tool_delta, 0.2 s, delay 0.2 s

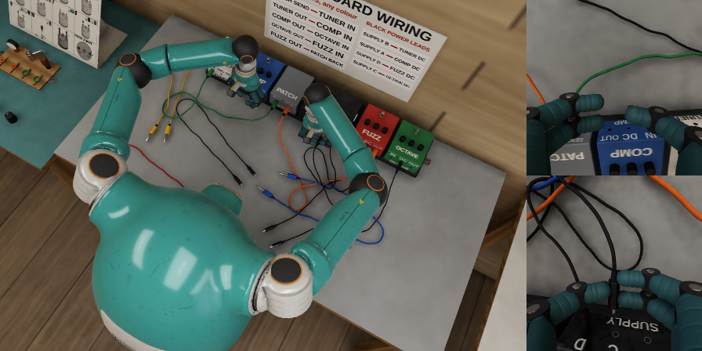R 224 1219 651, 17 98 -9, -88 19 43, 6, tips 0 -12 129, 12 11 130, -12 10 130. L -10 1152 767, 0 100 1, -81 -1 59, 20, tips 0 19 130, 12 -18 131, -12 -18 131. Base. Camera 2087, 4 91 40, 100 -4 0

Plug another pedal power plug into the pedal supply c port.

R489500503500500500494t500504498i500495497m500496498 L500500500t500500500i500500500m500500500 B500500500
